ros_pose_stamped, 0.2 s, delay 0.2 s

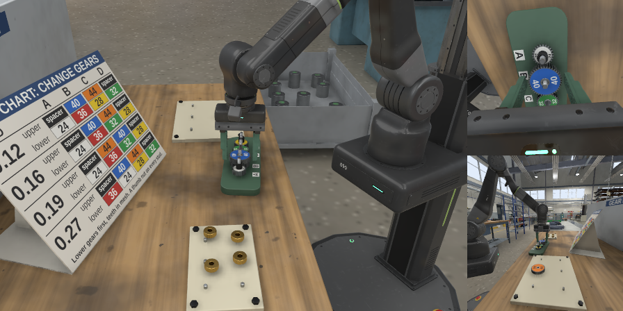R 502 -91 50, 0 0 -100, 84 -54 0, 60. Camera 924 622 529, -43 -75 -50, -87 49 0
pose: {position: {x: 0.5022, y: -0.0907, z: 0.0496}, orientation: {x: -0.878, y: -0.478, z: 0.002, w: 0.000}}
gripper: {position: 0.0597}

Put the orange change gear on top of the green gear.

pose: {position: {x: 0.4869, y: -0.1326, z: 0.0951}, orientation: {x: -0.879, y: -0.478, z: 0.001, w: 0.000}}
gripper: {position: 0.0646}
